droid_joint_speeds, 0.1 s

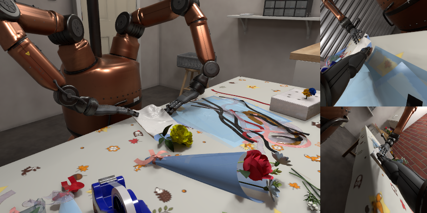R joints 64 54 27 123 -132 -21 17, 345 -191 736, 13 29 -95, 39 86 32, 24, tips 47 87 62, 23 120 81, 4 129 86, -14 121 82. L joints -1 65 -10 89 40 49 -143, 451 58 732, -2 -9 -100, 31 95 -9, 25, tips 46 -87 62, 22 -120 82, 4 -129 86, -15 -121 82. Torso joints 71. Camera 1054 -745 1148, -62 70 -35, 74 67 1

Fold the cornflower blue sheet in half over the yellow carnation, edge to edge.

[0.11, 0.17, 0.10, -0.01, 0.09, 0.14, -0.15, 0.70, 0.000, 0.000, 0.000, 0.000, 0.000, 0.000, 0.000, 0.000, 0.000, 0.000, 0.000, 0.000, 0.00, 0.01, 0.00, -0.01, 0.00, 0.01, 0.00, 0.71, 0.000, 0.000, 0.000, 0.000, 0.000, 0.000, 0.000, 0.000, 0.000, 0.000, 0.000, 0.000, 0.000]
